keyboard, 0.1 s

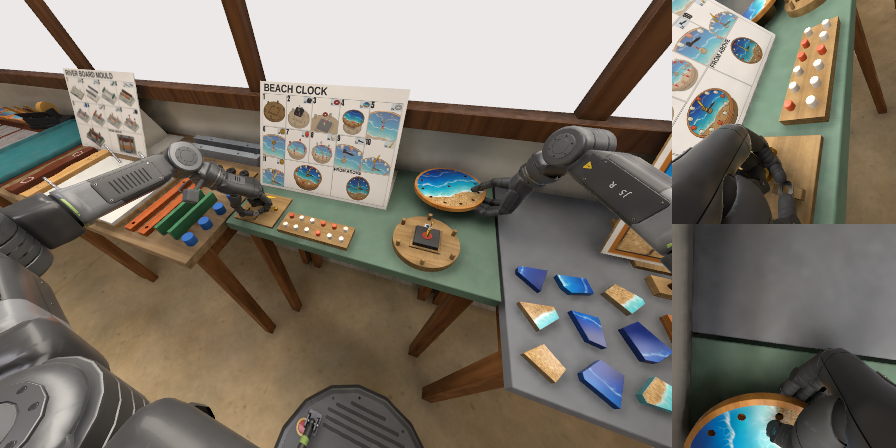R 354 432 460, -53 52 67, 33 85 -40, 9, tips 15 34 124, 22 58 125, 4 58 125, -12 59 121, -27 66 109. L -257 461 451, 0 100 0, -96 0 -27, 4, tips 17 -32 107, 18 -59 109, 6 -44 69, -10 -41 61, -22 -40 55. Base. Camera 1253, -5 75 65, 100 6 0

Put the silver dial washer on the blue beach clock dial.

R> i1 j1 x9 L> r1 x4
